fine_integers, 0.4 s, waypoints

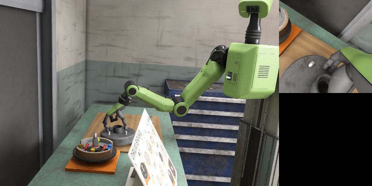R 594 -257 894, -18 9 -98, 88 -43 -19, 77, tips 15 -1 124, 24 90 126, 6 91 125, -10 41 63. Base. Camera 893 993 1380, -31 -93 -22, -95 30 6
59367,-25746,89413,-25159,-15798,1537,7661,1510,-110,12433,2392,9027,12576,631,9076,12523,-1035,4129,6267,0,0,0

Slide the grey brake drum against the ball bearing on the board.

59371,-25757,93623,-25234,-15682,1528,7320,1538,314,12427,2389,9071,12571,641,9084,12511,-1035,4029,6567,-1,0,-3
